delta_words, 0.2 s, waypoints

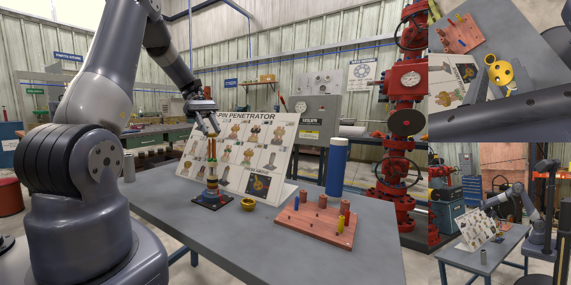R -9 77 644, 39 71 -59, -84 1 -54, 37. Base. Camera 319, 0 18 98, 100 1 0

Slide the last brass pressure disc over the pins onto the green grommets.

R right 1 down 8 near 7 tipaway 0 close 6 B500500500
